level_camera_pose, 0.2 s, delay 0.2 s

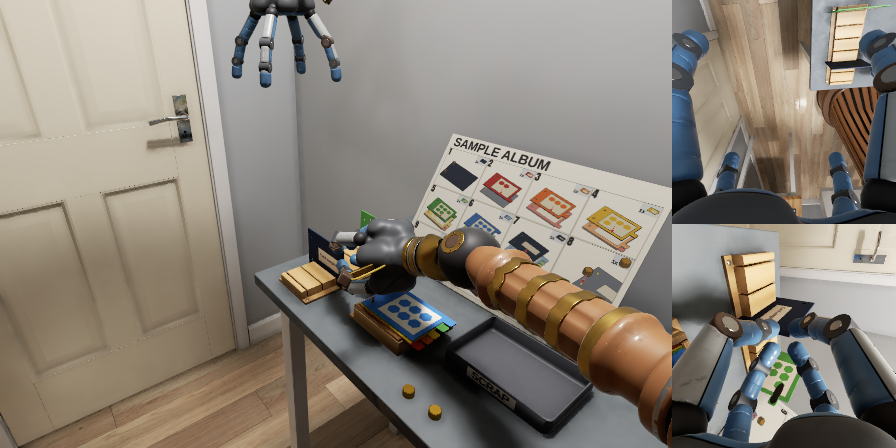R 23 400 673, -54 42 73, 40 -64 66, 22, tips 0 -21 179, 21 0 179, 0 20 179, -20 0 178. L -107 104 926, 0 100 0, 97 0 -23, 195, tips 0 110 179, 110 0 179, 0 -110 179, -110 0 179. Base. Camera 496, 0 45 89, 100 0 0
R506600418446542573540436566022t500500500i500500500m500500500r500500500 L473526482500600500597500477195t500500500i500500500m500500500r500500500 B500500500

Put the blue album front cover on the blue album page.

R503603423447542574540436565022r499500500 L473526481
